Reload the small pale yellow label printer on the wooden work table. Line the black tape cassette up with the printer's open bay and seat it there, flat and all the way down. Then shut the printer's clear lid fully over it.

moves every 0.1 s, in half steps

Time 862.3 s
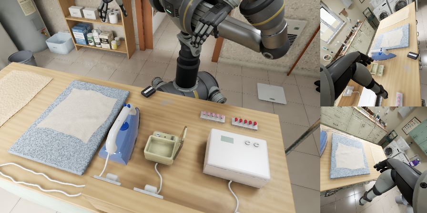C548 R454579451500600500412500452080t513490603i518589604m503590605r489590602l476588586e436543532 L540575395500600500588500548080t513510603i518411604m503410605r489410602l476412586e612590408

hold
Lm500501500
Li498500500m500516499r500509501l500502501
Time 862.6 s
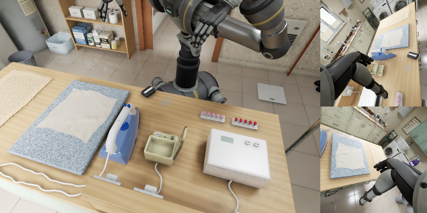C548 R454579451500600500412500452080t513490603i518589604m503590605r489590602l476588586e436543532 L540575395500600500588500548080t513510603i518411604m503412605r489410602l476412586e612590408

Li496500500m500537488r500536496l502520506
Li496500500m501547468r502553473l505545497
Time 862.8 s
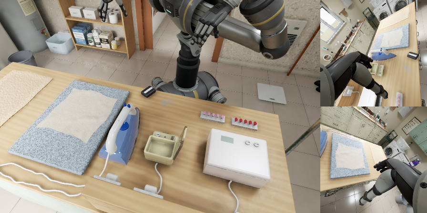C548 R454579451500600500412500452080t513490603i518589604m503590605r489590602l476588586e436543532 L540575395500600500588500548072t513510603i515411604m503439599r489435601l478425591e612590408

Li497500500m502534463r502543457l506551473
Lr502519463l503531461
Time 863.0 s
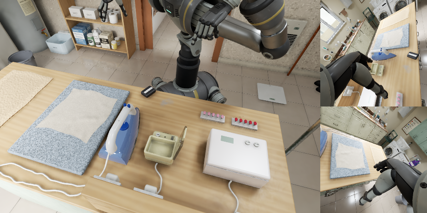C548 R454579451500600500412500452080t513490603i518589604m503590605r489590602l476588586e436543532 L540575395500600500588500548061t513510603i513411604m505462571r491466569l482465573e612590408

Ll501510471
Lm500501495l501500489
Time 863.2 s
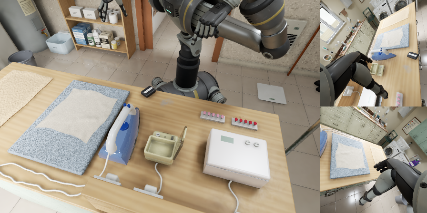C548 R454579451500600500412500452080t513490603i518589604m503590605r489590602l476588586e436543532 L540575395500600500588500548060t513511603i513411604m505463566r491467559l482468554e612590408

Lm500500496r500500496l501500495
L491508505500504500500r500500498l501500498
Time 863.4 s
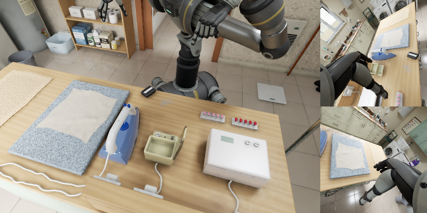C548 R454579451500600500412500452080t513490603i518589604m503590605r489590602l476588586e436543532 L540575395500600500588500547060t513511603i513411604m505463563r491467557l482468552e612590408

L478522511500508500500r500500498l500500498e492510494
L462536520501526498500e488516489
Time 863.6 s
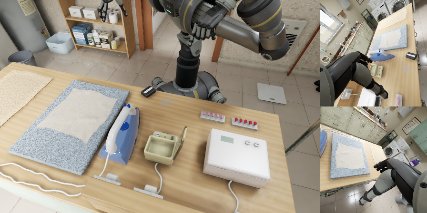C548 R454579451500600500412500452080t513490603i518589604m503590605r489590602l476588586e436543532 L537578397500600500590500543061t513511603i513411604m505463563r491467557l482468551e612591408

L447548526503550495500
L441554528505566494500r500499499
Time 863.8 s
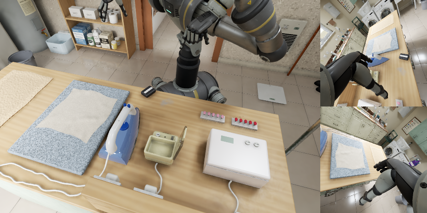C548 R454579451500600500412500452080t513490603i518589604m503590605r489590602l476588586e436543532 L531584400503600501597497522060t513511603i513411604m505463563r491467556l482468551e610592406

L442556530507574494500
L444554529507576494500
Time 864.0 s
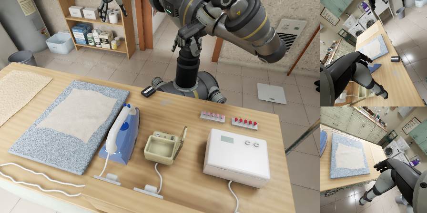C548 R454579451500600500412500452080t513490603i518589604m503590605r489590602l476588586e436543532 L525590403506600502600494494060t513511603i513411604m505463563r492466556l482468551e608592404

L443554527505574494500
L441554528505574494500
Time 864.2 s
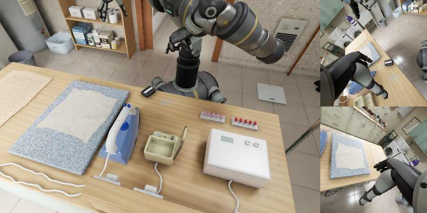C548 R454579451500600500412500452080t513490603i518589604m503590605r489590602l476588586e436543532 L519596406509600502594492467060t513511603i513411604m505463563r492466555l482468551e604590400

L442554530505576494500
L444554529505576494500
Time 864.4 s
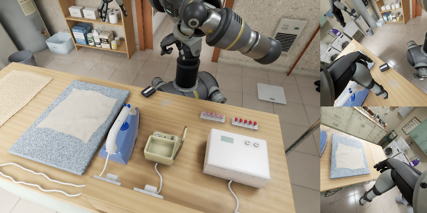C548 R454579451500600500412500452080t513490603i518589604m503590605r489590602l476588586e436543532 L513601409512599501580491441060t513511603i513411604m505463563r492466555l482468551e598587396

L444554529505574494500
L444554529505574494500
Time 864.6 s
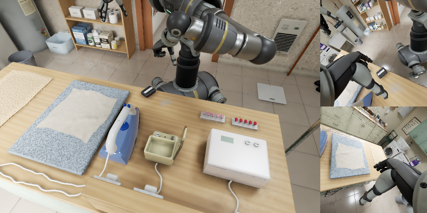C548 R454579451500600500412500452080t513490603i518589604m503590605r489590602l476588586e436543532 L507607412514599499561491421060t513511603i513411604m505463563r492466555l482468551e590584391

L444554529505576494500e398460459
L446556528505576494500e390454468
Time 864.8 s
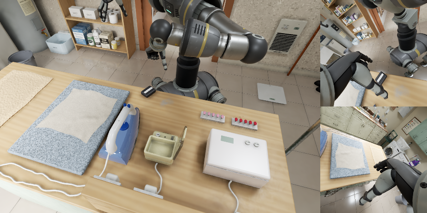C548 R454579451500600500412500452080t513490603i518589604m503590605r489590602l476588586e436543532 L501613415516599497536491407060t513511603i513411604m505463563r492466555l482468551e579580386

L449560525505574494500e389454476
L453566524505574494500e381462485
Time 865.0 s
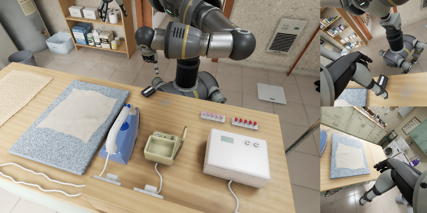C548 R454579451500600500412500452080t513490603i518589604m503590605r489590602l476588586e436543532 L495620418517598494509493401060t513511603i513411604m505463563r492466555l482468551e566574384

L459568523505576496500e377472494
L466572518505576496500e380476504
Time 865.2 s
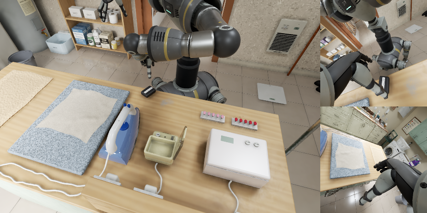C548 R453579451500600500412500453080t513490603i518589604m503590605r489590602l476588586e436543532 L491628420517598491480495402060t513511603i513411604m505463563r492466555l482468551e553571383

L473576516505574494500e381478514
L479580513505570494500e391490520
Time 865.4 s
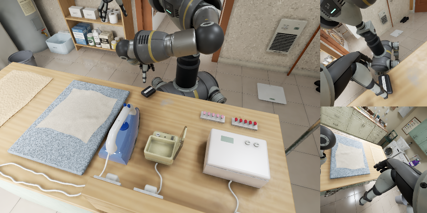C548 R454579451500600500412500452080t513490603i518589604m503590605r489590602l476588586e436543532 L488636422517598488454497411060t513511603i513411604m505463563r492466555l482468551e540569384

L484584509505564494500
L491578505503546497500
